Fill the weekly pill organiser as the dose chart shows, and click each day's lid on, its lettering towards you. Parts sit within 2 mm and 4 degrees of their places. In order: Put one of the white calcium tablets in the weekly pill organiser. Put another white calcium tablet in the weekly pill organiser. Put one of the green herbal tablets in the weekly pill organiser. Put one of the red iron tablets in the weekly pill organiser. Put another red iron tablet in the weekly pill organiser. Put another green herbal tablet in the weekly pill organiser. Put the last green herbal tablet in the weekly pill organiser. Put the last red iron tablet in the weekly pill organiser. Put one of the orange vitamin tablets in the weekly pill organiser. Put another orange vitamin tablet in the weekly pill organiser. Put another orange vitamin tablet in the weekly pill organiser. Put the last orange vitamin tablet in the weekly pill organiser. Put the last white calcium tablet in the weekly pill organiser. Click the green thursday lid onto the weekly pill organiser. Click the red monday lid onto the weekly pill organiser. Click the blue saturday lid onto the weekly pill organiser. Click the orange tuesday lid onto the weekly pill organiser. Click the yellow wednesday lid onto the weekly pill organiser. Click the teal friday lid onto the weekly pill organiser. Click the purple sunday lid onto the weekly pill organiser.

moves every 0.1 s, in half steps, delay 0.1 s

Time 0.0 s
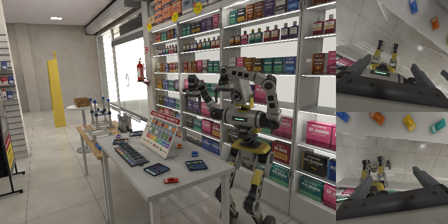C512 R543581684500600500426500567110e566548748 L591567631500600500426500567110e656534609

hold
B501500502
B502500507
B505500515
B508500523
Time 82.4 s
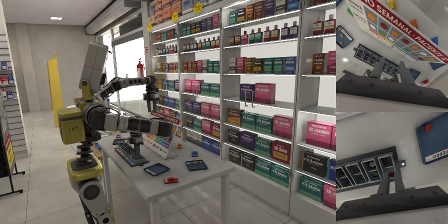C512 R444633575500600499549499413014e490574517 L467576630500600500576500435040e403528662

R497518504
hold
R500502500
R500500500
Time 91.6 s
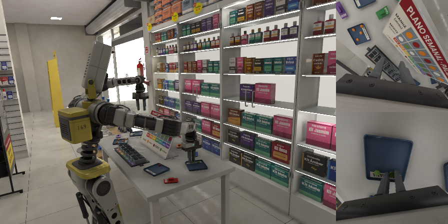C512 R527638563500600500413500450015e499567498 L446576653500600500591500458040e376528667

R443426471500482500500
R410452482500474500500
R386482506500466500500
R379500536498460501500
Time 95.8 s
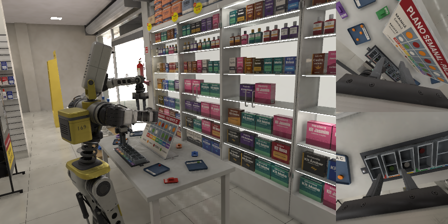C512 R412631630500600500550500413050e469573585 L446576653500600500591500458040e376528667

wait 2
R523500484500504500477
R547498465500512500500
R575498444500524500500
R591498432500532500500
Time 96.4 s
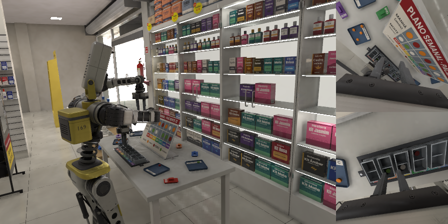C512 R417631626500600500546500411027e474573582 L446576653500600500591500458040e376528667

R601498424500538500500e586506405
R603496421500544500500
R605498420500548500500
R603498421498550501500
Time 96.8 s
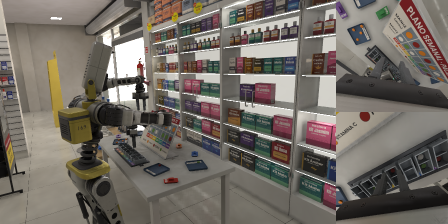C512 R437630611500600501520501402027e492574562 L446576653500600500591500458040e376528667

R603498421497552499500
R604496423497554499500
R604496423500556500500
R603498421500556500500
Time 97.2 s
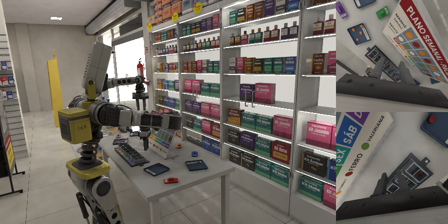C512 R460629594500600500482500402027e502572535 L446576653500600500591500458040e376528667

R603498421499556498500
R604498423497556499500
R605496424498554501500
R605496424500554500500
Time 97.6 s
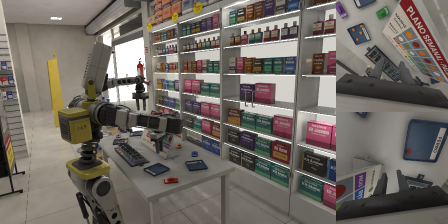C512 R482629577500600501443500418027e502568507 L446576653500600500591500458040e376528667

R608498430499552498500
R613498441499550498500
R621496459500546500500
R624498480500542500500
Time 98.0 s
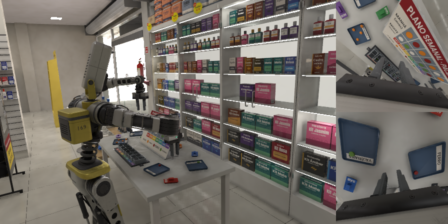C512 R505628562500600501416500446027e497564490 L446576653500600500591500458040e376528667

R621502513499538498500e521502546
R609508539499530498500e529504571
R578520539499518498500e522514565
R544532525e513514543
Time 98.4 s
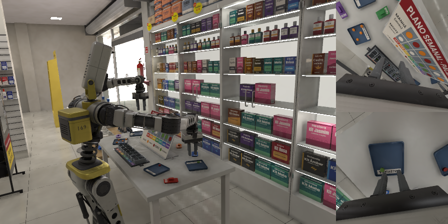C512 R531629563499600501404500472027e500564498 L446576653500600500591500458040e376528667

R516530510e506508521
R503516505e502508508
R499506503
R498504501500500500500
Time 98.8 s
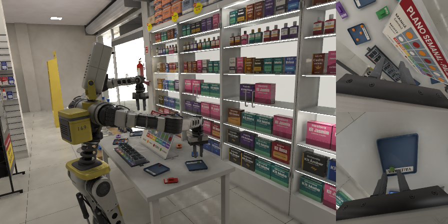C512 R537634566500600500403500474027e501566504 L446576653500600500591500458040e376528667

hold
hold
hold
R501518497500510500500
R503534496500518500500
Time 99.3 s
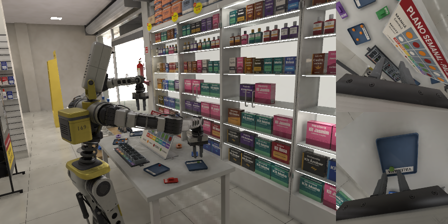C512 R536634566500600500403500474027e501567504 L446576653500600500591500458040e376528667

R501536497
R499528498500504500500
R500518500
R500510500
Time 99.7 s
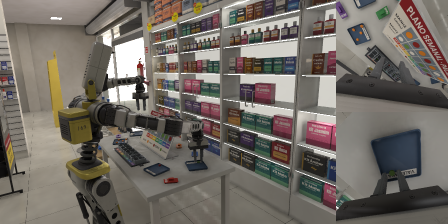C512 R537641565500600500402500483027e501569504 L446576653500600500591500458040e376528667

R500504500
hold
R500500500500500500497
hold
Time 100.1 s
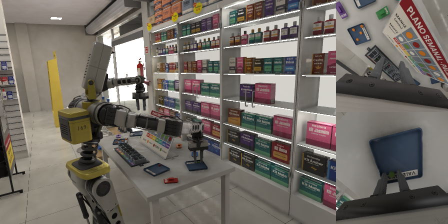C512 R537642565500600500402500483027e501569505 L446576653500600500591500458040e376528667

R500500500500500500497
hold
R500500500500500500497
hold
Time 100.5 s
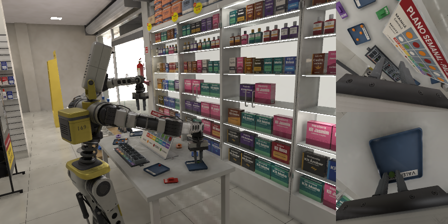C512 R537642565500600500402500483021e501569505 L446576653500600500591500458040e376528667

R502500499500500500497
hold
R500500500500500500497
hold
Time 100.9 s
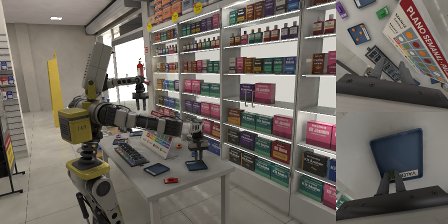C512 R537642565500600500401500483015e501569505 L446576653500600500591500458040e376528667

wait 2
R500474500
R495446498500498500500
R471426488500490500500
R443424475500478500500
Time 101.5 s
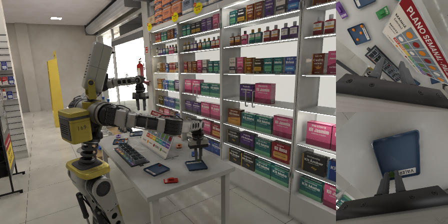C512 R536637565500600500402500482015e501568503 L446576653500600500591500458040e376528667

R413448465500462500500
R392478467498450501500
R379496487498442501500
R377500509499438503500
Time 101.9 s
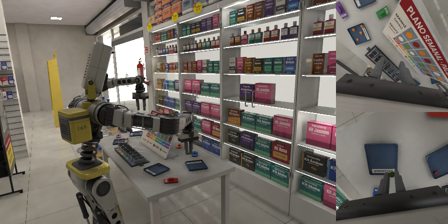C512 R519626559501600500409501458015e497563491 L446576653500600500591500458040e376528667

R378502528499432503500
R380502542499428503500e519506542
R383502552501428502500
R386500558501428502500
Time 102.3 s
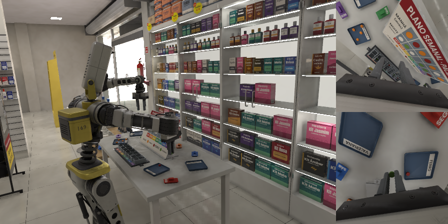C512 R494626564500600500440500420015e497563492 L446576653500600500591500458040e376528667

R386502558498428501500
R388502559500428500500
R388500559501432502500
R388500559501434502500e500516634
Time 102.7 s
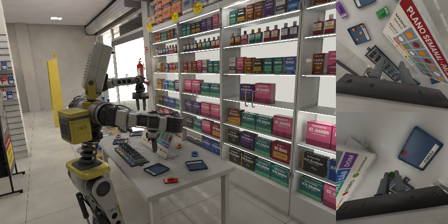C512 R469626576501600500490500401015e503568513 L446576653500600500591500458040e376528667

R388504559500438500500e488514640
R390508558500444500500
R392516557499454503500
R401526552501466502500
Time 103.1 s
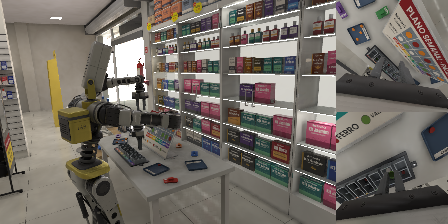C512 R445627589501600500535499406015e501572543 L446576653500600500591500458040e376528667

R432534534501480502500
R468538516
R491530505
R498518501
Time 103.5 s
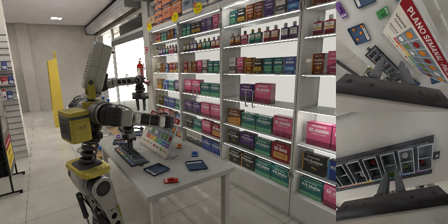C512 R431633597500600499550499414015e492577559 L446576653500600500591500458040e376528667

hold
hold
R500500500
hold
hold
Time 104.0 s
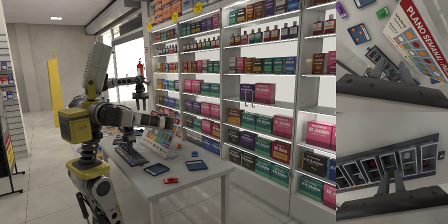C512 R430636597500600500550500413015e492579559 L446576653500600500591500458040e376528667

R501502502
R501502502502502499500
R500502500
R500502500500500500535
R500500500
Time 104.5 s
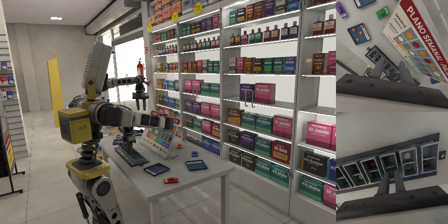C512 R430636597500600501549500413018e492579559 L446576653500600500591500458040e376528667

hold
hold
R500496500
R500480500
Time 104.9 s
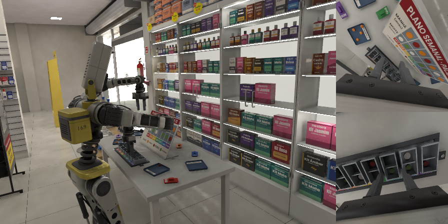C512 R430636597500600500550500413050e492579559 L446576653500600500591500458040e376528667

R500464500
R500470500
hold
hold
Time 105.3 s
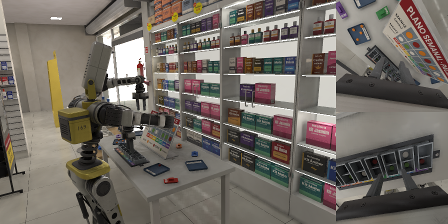C512 R430631597500600500550500413050e492576560 L446576653500600500591500458040e376528667

hold
hold
R523500493500498500471
R549498482500496500500
R575498471500494500500
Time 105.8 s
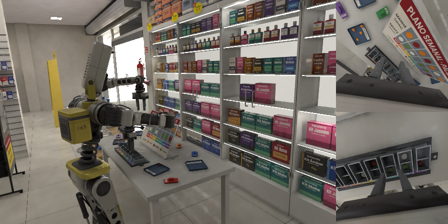C512 R434631596500600500550500414022e493576558 L446576653500600500591500458040e376528667

R590498466500490500500
R596496463500486500500
R596496460499486498500
R594496455499486498500
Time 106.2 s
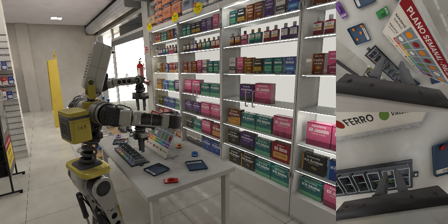C512 R453630589500600501557501418021e502571539 L446576653500600500591500458040e376528667

R591498450498484501500
R585498442498484501500
R576496433499486498500
R553498419499488498500
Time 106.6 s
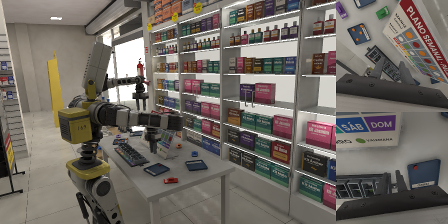C512 R472629577500600500566500425021e504567515 L446576653500600500591500458040e376528667

R532502412500490500500
R514514430500494500500
R507522456
R504520480
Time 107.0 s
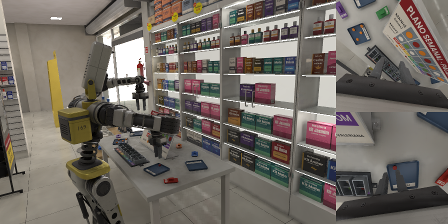C512 R478631561500600500570500429021e498564494 L446576653500600500591500458040e376528667

R502514495
hold
hold
R500500500
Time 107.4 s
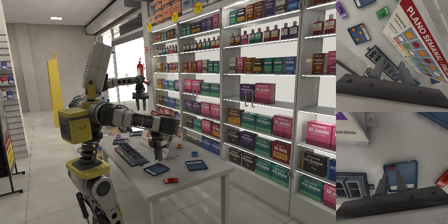C512 R478633560500600500570500429021e497564491 L446576653500600500591500458040e376528667

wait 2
R500520500500510500503
R503538501500516500500
R503538501500512500500
R502528499
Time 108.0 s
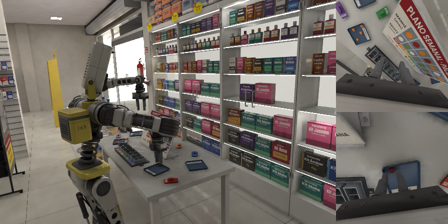C512 R478638560500600500565500424024e497565492 L446576653500600500591500458040e376528667

R500518500500502500500
R500510500
R500506500
hold
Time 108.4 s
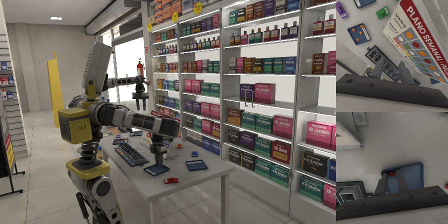C512 R478642560500600500564500423024e497567493 L446576653500600500591500458040e376528667

hold
R500498500500500500497
hold
R500500500500500500497
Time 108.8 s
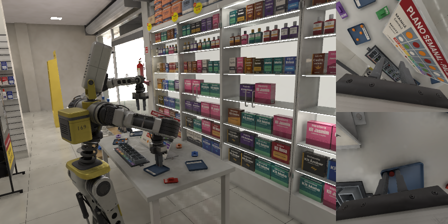C512 R478642560500600500564500423021e497567493 L446576653500600500591500458040e376528667

hold
R500500500500500500497
hold
R500500500500500500497
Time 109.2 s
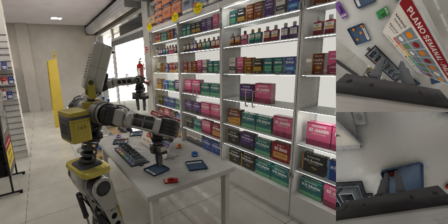C512 R478642560500600500564500423014e497567493 L446576653500600500591500458040e376528667

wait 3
R498472501
R495444507
R476428532e516482532
R454430559500502500500e530490577
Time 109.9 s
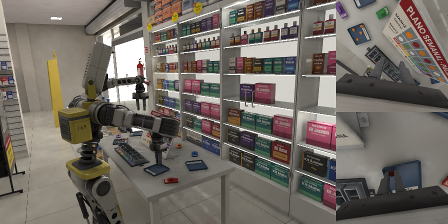C512 R478636560500600500564500423014e497565492 L446576653500600500591500458040e376528667

R434454583498506501500e537500618
R423480595498508501500
R418496600500508500500
R417500602500508500500
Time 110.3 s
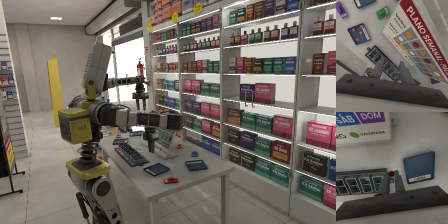C512 R465626576500600499561499421014e504565516 L446576653500600500591500458040e376528667

R417500602500508500500
R416500600503508501500
R416500600503508501500
R416500600501508502500
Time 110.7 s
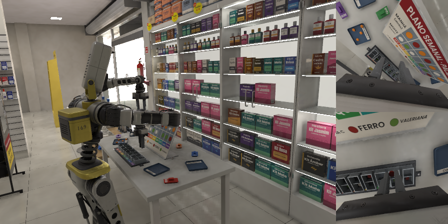C512 R448626598500600499556499417014e499569548 L446576653500600500591500458040e376528667

R417500602501506502500
R417504602502506499500
R420514599502506499500
R427524591
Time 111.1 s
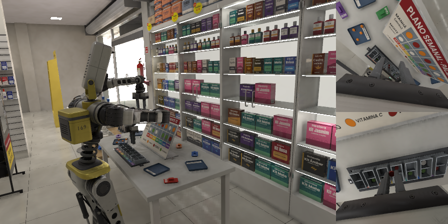C512 R430626620500600499551499414014e484571573 L446576653500600500591500458040e376528667

R450536561503502501500
R477544530
R496536511
R500520504
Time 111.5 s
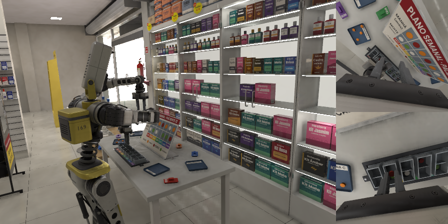C512 R419633633501600499549499413014e471574584 L446576653500600500591500458040e376528667

hold
R500504500
hold
hold
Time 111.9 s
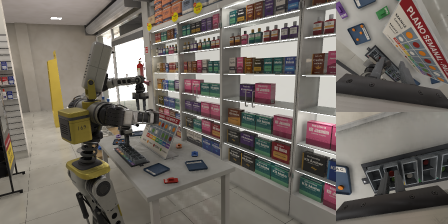C512 R419636634500600500550500413014e470575584 L446576653500600500591500458040e376528667

hold
R500502500
hold
R502502499
R502502499500498500536
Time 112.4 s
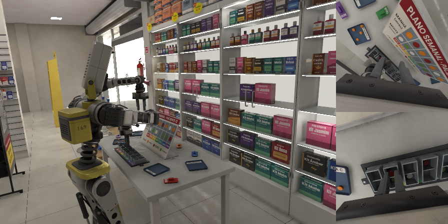C512 R419636634500600500550500413014e470576584 L446576653500600500591500458040e376528667

hold
R500500500
hold
R500496500
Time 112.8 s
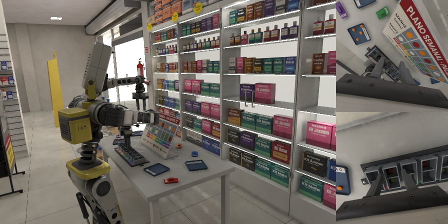C512 R419636633500600500550500414050e471576583 L446576653500600500591500458040e376528667

R500478500
R500462500
R501472502
R500490500
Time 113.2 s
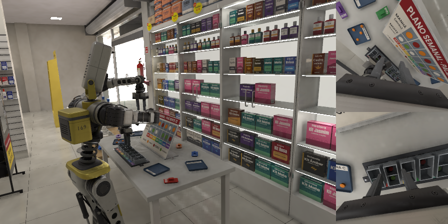C512 R419632633500600500550500414050e471574584 L446576653500600500591500458040e376528667

hold
hold
hold
R500500500500500500460
R500500500500500500460
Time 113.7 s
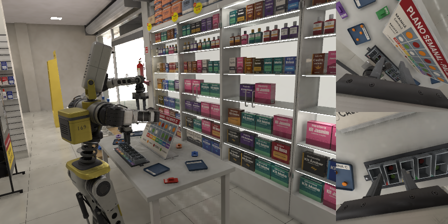C512 R419631633500600500550500414050e471573584 L446576653500600500591500458040e376528667

R500500500500500500465
hold
hold
hold
R501510502
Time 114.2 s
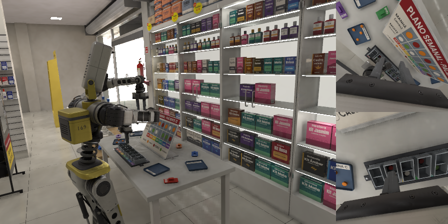C512 R419631633500600500550500414000e471573584 L446576653500600500591500458040e376528667

R501528506498502501500
R501540506
R500542504
R500534500
